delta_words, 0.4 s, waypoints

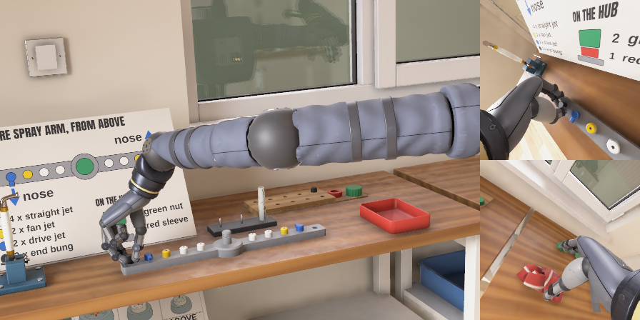R 663 262 1504, 0 100 0, -18 0 98, 96, tips 15 -12 123, 21 106 124, 4 106 125, -13 107 122, -28 104 102. L -241 482 1213, 10 99 -8, 99 -11 -13, 5, tips 14 -37 124, 24 -58 125, 6 -56 124, -10 -42 56, -22 -42 51. Base. Camera 1314, -1 24 97, 100 6 0

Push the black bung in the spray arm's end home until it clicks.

R left 3 away 1 tipaway 0 L right 1 up 1 tipnear 1 tipright 1 close 5t503483494i498509497m500506497r500500500l501501501 B500500500
